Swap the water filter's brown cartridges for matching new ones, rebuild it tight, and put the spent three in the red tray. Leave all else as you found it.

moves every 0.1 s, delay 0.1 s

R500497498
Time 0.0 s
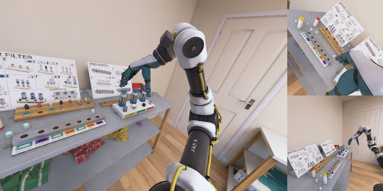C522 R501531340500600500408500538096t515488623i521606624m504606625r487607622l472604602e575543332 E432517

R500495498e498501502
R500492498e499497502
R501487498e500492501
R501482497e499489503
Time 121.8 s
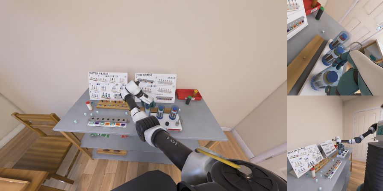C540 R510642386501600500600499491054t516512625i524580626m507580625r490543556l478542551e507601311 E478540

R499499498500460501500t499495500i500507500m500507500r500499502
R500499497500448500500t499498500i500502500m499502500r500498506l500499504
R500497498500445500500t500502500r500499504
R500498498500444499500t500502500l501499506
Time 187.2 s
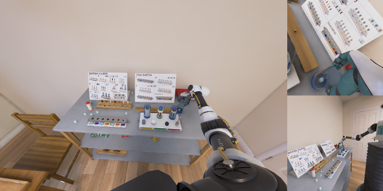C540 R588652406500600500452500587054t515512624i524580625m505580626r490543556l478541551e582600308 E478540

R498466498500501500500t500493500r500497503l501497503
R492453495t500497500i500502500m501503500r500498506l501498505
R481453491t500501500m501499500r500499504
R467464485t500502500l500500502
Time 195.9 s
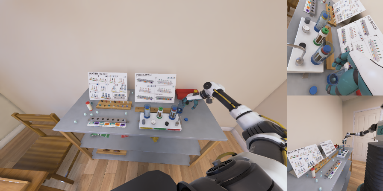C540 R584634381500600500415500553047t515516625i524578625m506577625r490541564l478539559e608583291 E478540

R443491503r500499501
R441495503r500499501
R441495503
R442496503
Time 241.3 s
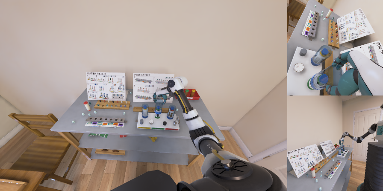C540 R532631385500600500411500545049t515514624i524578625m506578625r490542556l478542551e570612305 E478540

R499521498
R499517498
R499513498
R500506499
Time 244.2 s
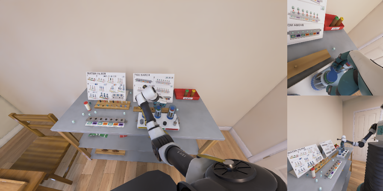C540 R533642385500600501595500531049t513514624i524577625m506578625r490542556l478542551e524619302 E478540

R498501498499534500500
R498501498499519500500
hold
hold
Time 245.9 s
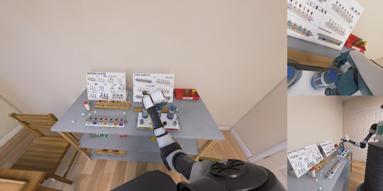C540 R532642385501600500531500595061t515508624i524585626m506585625r490540565l479539559e540628291 E478540

R499499499500442501500l500500501
R500498499500443501500
R500498499500443501500
R500498499500443501500
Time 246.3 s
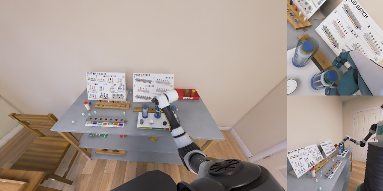C540 R532642385501600500455500589061t515509624i524584626m506585625r490541566l479539560e562624293 E478540

R499498499499443501500
R499498499499443501500
R500498500499443501500
R500498500500443501500
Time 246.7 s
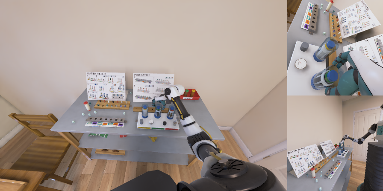C540 R532643385501600500405501532061t515509624i524584626m506585625r490541566l479539560e567614304 E478540

R499498500500444501500
R499497499500446500500
R499497498500463500500
R499497497500483500500
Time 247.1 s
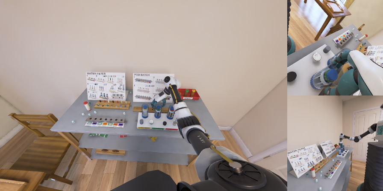C540 R532642385500600500406500465061t515509624i524584626m506585625r490541566l479539560e554603318 E478540

hold
hold
hold
hold
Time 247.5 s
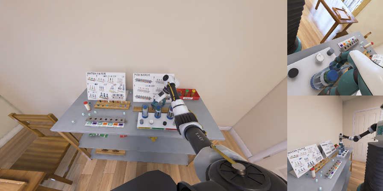C540 R532642385500600500408500462061t515509624i524584626m506585625r490541566l479539560e553602319 E478540

Rt500505500i500496500m500495500
R499498499500501500500
Rt500505500i500495500m500495500
R500498498500505500500t500499500i500495500m500495500
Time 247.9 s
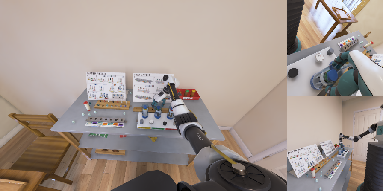C540 R532642385500600500407500463053t515512624i524581626m506580625r490541566l479539560e553602319 E478540

R500498498500522499500t500499500i499500500m500495500
R500499498500541499500t501507499i499497499m500497499
R501499498500553500500t502521497i499491498m500491497r500500497l500501498
R500498498500556501500t503533492i499484497m499485495l501500497
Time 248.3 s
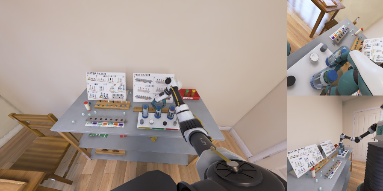C540 R532643385501600500400501507051t514513624i524579625m506578625r490541566l478539559e563610309 E478540

R499498498500558500500t504535491i499482497m499483495r500500497l501501497
R498498498501558500500t504536491i498480497m499480495r500500497l501501497
R498498498501557500500t504535491r500500497
R498498499501558500500r500500497l500500498
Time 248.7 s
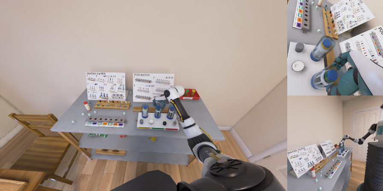C540 R532643385500600500433500574049t513514624i524578625m506577625r490541561l479540555e567621296 E478540

R498498499500558500500t505536490r500500497l500500498
R498498499500558500500
R498498499500558499500t505537490m500482494r500501497l500501498
R498499499500558499500
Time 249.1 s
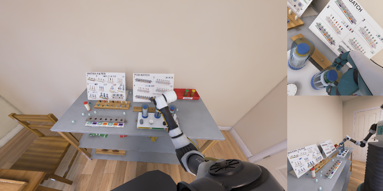C540 R532643385499600499505501600049t513514624i524578625m505577625r490541558l479541553e548628291 E478540

R498498499500559499500
R498498499500558499500r499501499l500501499
R498498499500558499500
R498498499500558499500
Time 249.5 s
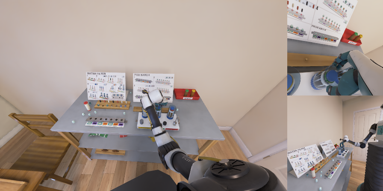C540 R533643385499600500574501567049t513514624i524578625m506577625r490542557l478542551e529625296 E478540

R498498500500558499500
R498498500500556499500
R498498500500538499500
R498498500500518500500t508537490r500501499
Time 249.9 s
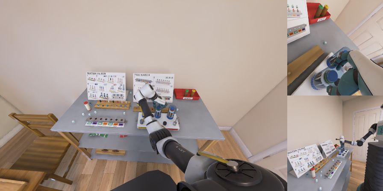C540 R533643385500600500600500504049t512514624i524578625m506577625r490542557l478542551e522614307 E478540

hold
hold
hold
R499498499
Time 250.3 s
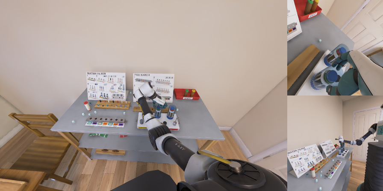C540 R532643385500600500600500500049t513514624i524578625m506577625r490543556l478542551e521613308 E478540

hold
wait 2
R498498500t504525495i499488498m500488497
R498498501t501506500i500497500m500497500
R498497501500499500500t500498500i500502500m500501500
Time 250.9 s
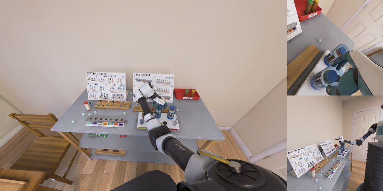C540 R533643385500600500600500500050t514513624i524579626m506578626r490543556l478542551e521613308 E478540

R498497500500495500500t500497500i500503500m500503500
R498498500500477500500t501493500i500506500m500506500r500500501l500500501
R498498500500458500500i500506500m501507500r500498504l501498503
R499499498500445500500t501498500i500503500m501506499r500499503l501497504
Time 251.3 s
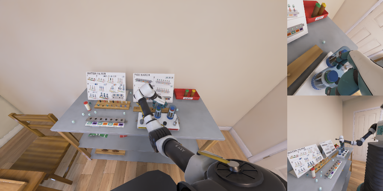C540 R532643385499600499596501528062t514507624i524585626m506584626r490542557l478541552e523618302 E478540

R500497497501443500500t501502500i500499500m501501500r500498506l500499504
R500498497501442500500i500499500m500499500l500500503
R500498499501443500500t500502500i500499500m500498500r500500504l500500503
R500499500500443500500r500500502
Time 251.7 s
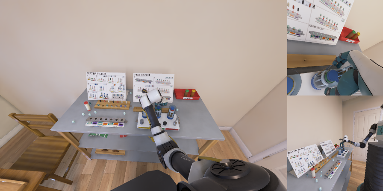C540 R532643385500600500548500588061t515509624i524584626m506585626r490540563l478540557e535628292 E478540

R500498500500443500500r500500502l500500502
R499498499500443500500r500500502
R499498498500442500500l501500501
R499498498500443501500
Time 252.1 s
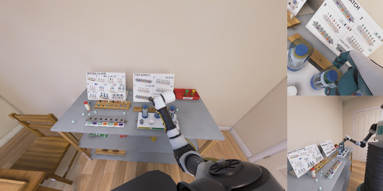C540 R532643385501600500473500596060t515509624i524584626m506585625r490540566l478540559e556627291 E478540

R500498499499442501500l501499501
R500498499499443501500
R500498500499443501500
R500498500499444501500
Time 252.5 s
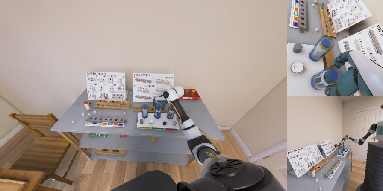C540 R532643385501600500413501549060t515509624i524584626m506584625r490540566l479539560e568617301 E478540

R500498500499444501500
R499498499500444501500
R499498499500446501500
R498497498500463500500
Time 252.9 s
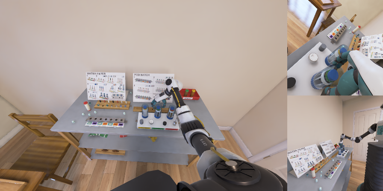C540 R532643385500600500403500477060t515509624i524584626m506584625r490540566l479539560e556605316 E478540

R499497498500483500500
hold
hold
R500498498
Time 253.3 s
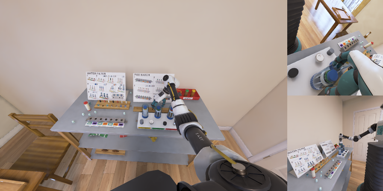C540 R532643385500600500407500462060t515509624i524584626m506584625r490540566l479539560e553602319 E478540

hold
hold
R498498498
hold
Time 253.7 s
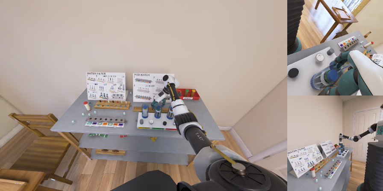C540 R532643385500600500407500462060t515509624i524584626m506584625r490540566l479539560e553602319 E478540

R499498498
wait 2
Rt500505500i500496500m500495500
hold
R499498498500501500500t500505500i500495500m500495500
